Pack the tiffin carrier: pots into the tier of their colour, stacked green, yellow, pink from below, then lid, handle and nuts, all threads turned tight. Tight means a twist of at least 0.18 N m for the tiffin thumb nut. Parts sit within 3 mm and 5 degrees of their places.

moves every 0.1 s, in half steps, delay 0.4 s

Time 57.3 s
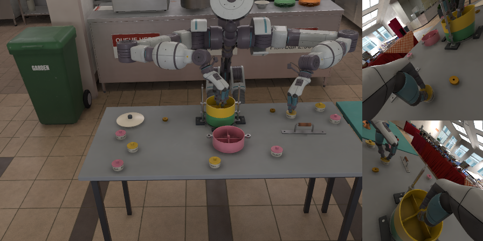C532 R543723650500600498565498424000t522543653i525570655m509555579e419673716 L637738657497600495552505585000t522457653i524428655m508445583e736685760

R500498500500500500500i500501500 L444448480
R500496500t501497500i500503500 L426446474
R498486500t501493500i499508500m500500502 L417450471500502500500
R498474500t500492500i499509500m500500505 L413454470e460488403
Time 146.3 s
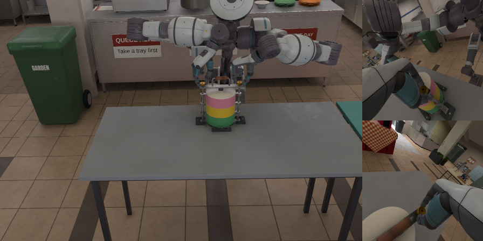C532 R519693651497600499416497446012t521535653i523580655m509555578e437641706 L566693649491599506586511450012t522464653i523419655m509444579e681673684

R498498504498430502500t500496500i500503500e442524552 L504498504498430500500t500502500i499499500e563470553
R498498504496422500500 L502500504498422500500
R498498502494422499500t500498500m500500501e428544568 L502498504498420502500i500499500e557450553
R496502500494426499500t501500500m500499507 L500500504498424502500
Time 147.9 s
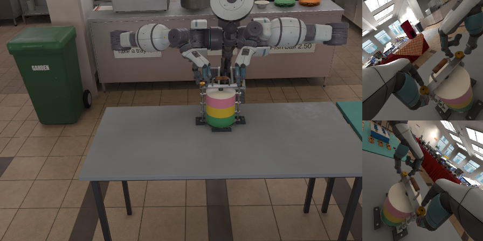C532 R520693651506600493573491433019t521531653i522585655m508554592e406665737 L567693650497600492526508596017t522468653i523416655m509445582e691652696

R503500494502406498500e554510413 L496500500504406498500m500500503e392434478
R503500494502420500500 L496502500504414498500m499500502e401406503
R504498498502440500500 L500496500502430496500m499500501e421426507
R504498502502466500500 L502494504500458496500
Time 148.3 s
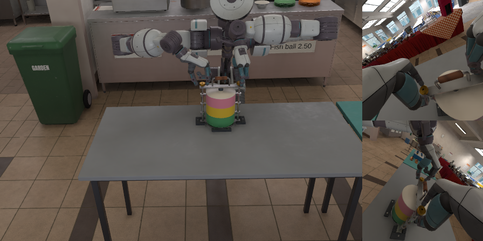C532 R519693650511599498598489484019t521531653i522586655m508554593e409670731 L566693650500600495468505595018t522469653i523415655m509446589e674643688

R502500500502488502500 L500498502500484498500m500500501
hold
hold
hold
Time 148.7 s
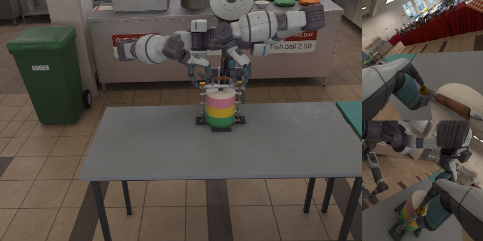C532 R519693650511599504593488535019t521531653i522586655m508554593e419671715 L566693650502600498421503562018t522469653i523415655m508446592e655628687

hold
L500502500
hold
L500502500
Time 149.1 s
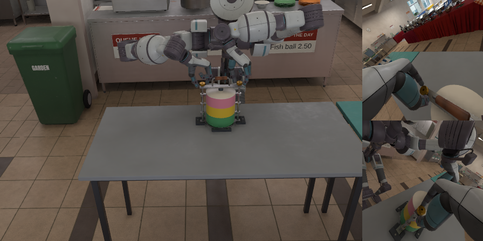C532 R519693650510599505592489537019t521531653i522586655m508554593e421671713 L566693650503600498419503559018t522469653i523414655m508446593e653628686

hold
hold
R502500502500502500500t500501500i500497500 L500500500500502500500i500501500
R502500502500504500500t500505500i501493500 L500500500500504500500t499496500i500505500
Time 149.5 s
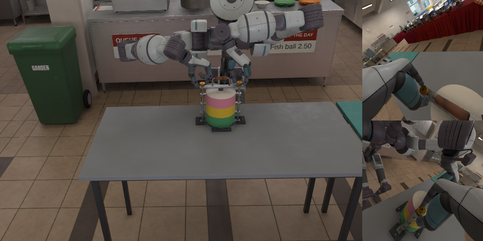C532 R519693650510599505592489537019t521531653i522586655m508554593e421671713 L566693650503600498419503559018t522469653i523414655m508446593e653628686

R502500502500506500500 L500500500500506500500
R500500500500508500500t500504500i500498499 L500500500500508500500t500496500i501505500
R498500500500512500500i501495499 L500500500500512500500t500501500i500502500
R498500500500518500500t501507498i502489497m500500497 L500500500500520500500t501495499i501507498m500500499
R498500502500532500500t502513497i503483496m500499496 L500500500500532500500t501489497i502513496m500501496e529502509
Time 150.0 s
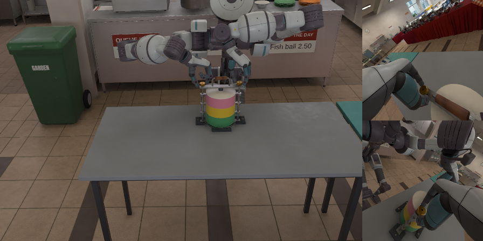C532 R520693650510599505593489535014t521533653i523583655m508554593e420671714 L566693650503600498421503561015t521467653i523417655m508446593e653628686

R498500502500548498500t502515496i502482495m500500496 L500500502498546500500t501485496i502516495
R498498504498568500500i502482495m500500496e456488568 L500498502496566500500i502515496m500500496e568514522
R498500504498584500500i502484495m500500496 L500498502496584500500m500500496
R498498504498586500500m500500496e460480574 L502498502496586500500m500500496e595538531
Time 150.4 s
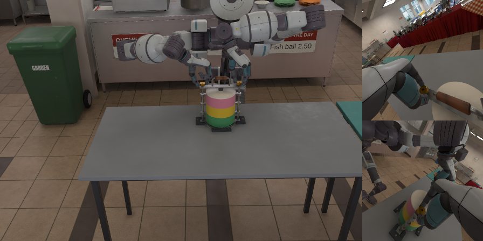C532 R520693650510599504596489524012t521535653i524581655m508554591e419671716 L566693650503600498429504570012t522465653i523419655m508446592e656628687

R498498504500580500500t503513497i502485496m500500496 L502500500496578502500m500500496
R500500504500574500500t503512497m500500496 L502498500498574504500m500500496e589548534
R500500502498572500500i502486496m500500496 L502498500498574504500
R500498504498574502500t504511497m500500497 L502498500498574504500t502486497m500500497e577556533
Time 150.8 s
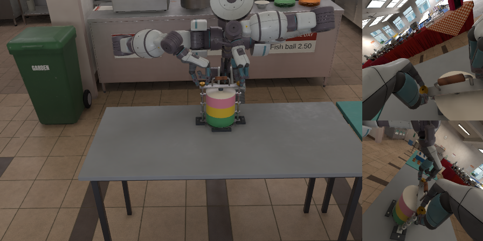C532 R520693650510599498595490472011t520536653i523580655m509554586e410669729 L566693650503600495474506596010t521463652i523419655m508446586e669632691

R500498504500574502500i502488497m500501497 L502498498500574504500
R502500502502574502500e518494468 L502498498499572506500m500499498e555552526
R502500502502572502500m500501499 L502500498499572506500
R502498502502572502500 L500500498502572504500t502487496m500498498
